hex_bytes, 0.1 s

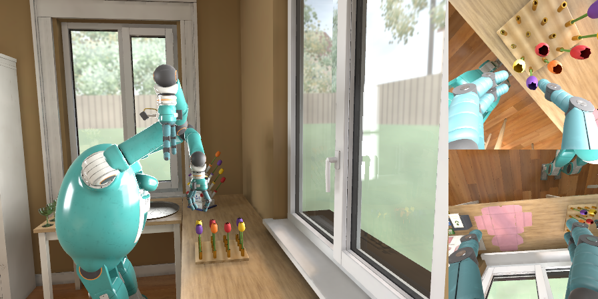R -176 99 910, 0 100 0, -11 0 99, 126, tips 0 -75 146, 12 74 147, -12 74 147. L -124 410 1343, 0 100 7, 84 4 -55, 46, tips 0 32 145, 12 -31 147, -12 -31 147. Base. Camera 656, 0 10 99, 100 2 0

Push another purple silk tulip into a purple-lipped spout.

80080080080080080000080080080080080080080080080079284285E7EA7CD777A30800800800800800800800800800800800800
